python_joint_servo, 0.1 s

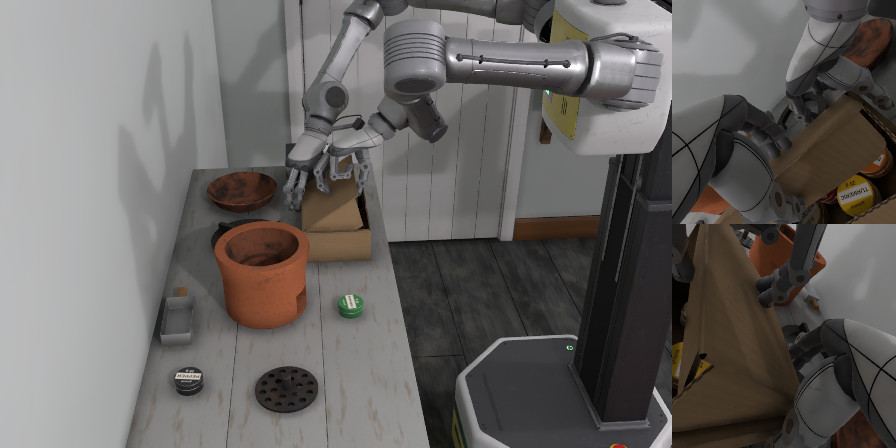R joints 86 47 -116 85 -46 8 143, 658 -80 59, 4 7 -100, 57 82 9, 93, tips 10 -4 134, 26 105 135, 7 106 135, -11 43 71. L joints 99 30 -115 122 41 -83 127, 583 1 123, 14 19 -97, -99 -2 -15, 53, tips 13 -17 134, 26 -87 135, 7 -87 135, -11 -44 71. Torso joints 728. Base. Camera 656 1444 912, -3 -85 -52, -100 5 -2
right.servo_j([1.500, 0.820, -2.029, 1.485, -0.802, 0.131, 2.490])
right.gripper.move(0.093)
right.move_thumb(0.010, -0.004, 0.134)
right.move_index(0.026, 0.105, 0.135)
right.move_middle(0.007, 0.106, 0.135)
right.move_ring(-0.011, 0.043, 0.071)
left.servo_j([1.720, 0.519, -2.009, 2.128, 0.712, -1.447, 2.210])
left.gripper.move(0.053)
left.move_thumb(0.013, -0.017, 0.134)
left.move_index(0.026, -0.087, 0.135)
left.move_middle(0.007, -0.087, 0.135)
left.move_ring(-0.011, -0.044, 0.071)
torso.move(0.728)
base.move(0.000, 0.000, 0.000)

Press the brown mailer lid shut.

right.servo_j([1.497, 0.820, -2.025, 1.486, -0.804, 0.134, 2.484])
right.move_index(0.028, 0.104, 0.136)
right.move_ring(-0.011, 0.044, 0.071)
left.servo_j([1.702, 0.495, -2.037, 2.136, 0.643, -1.504, 2.266])
left.gripper.move(0.038)
left.move_thumb(0.014, -0.021, 0.133)
left.move_index(0.025, -0.086, 0.135)
left.move_ring(-0.011, -0.044, 0.072)
